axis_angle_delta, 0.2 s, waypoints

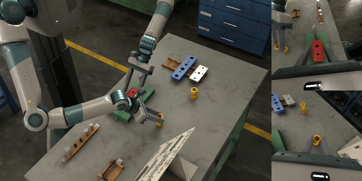R 648 -47 57, 45 51 -73, 75 -66 0, 31. L 453 5 75, -2 -64 -77, -100 3 0, 62. Base. Camera 1090 -808 1214, -40 54 -74, 84 55 -6

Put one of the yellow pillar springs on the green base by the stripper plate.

right position: -3.9 -0.6 4.0; rotation: 0.00 0.01 1.00 7.5; gripper: 2.0
left position: 2.8 2.4 3.7; rotation: -0.07 -0.06 1.00 7.0; gripper: 5.8
base: 0.0 0.0 0.0
